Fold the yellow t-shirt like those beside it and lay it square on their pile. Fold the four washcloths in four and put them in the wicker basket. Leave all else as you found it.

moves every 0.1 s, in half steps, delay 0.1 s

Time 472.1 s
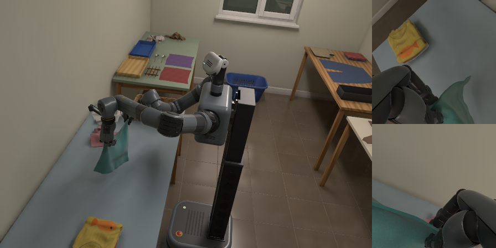C534 R436750607486598487405490528000t516539624i524551625m506551626r487548621e503758671 L423741550507582557508443582000t517461624i524449625m506451625r487452621e500673497

R496494493512488487500 L512526487499506501500
R494492495511488488500e477476495 L510524490499506501500
R496492496508490491500e479474502 L508520494501504501500
R496494499508492491500e480474506 L508518497501504501500
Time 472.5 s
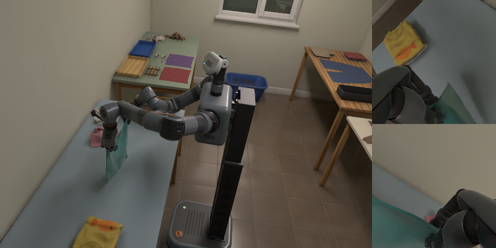C534 R436749606496600495402497519000t516539624i524551625m506551626r487548621e498753670 L425747547509582556512443581000t517461624i524449625m506451625r487452621e502675495

R496496499507492493500 L508514497
L506508497500502500500
hold
hold
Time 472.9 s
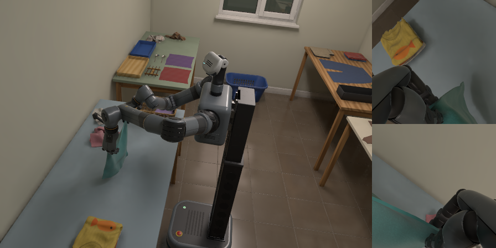C534 R435748606500600499401500515000t516539624i524552625m506551626r487548621e496750670 L427749546510582556514443581000t517461624i524449625m506451625r487452621e502675494

hold
hold
hold
hold
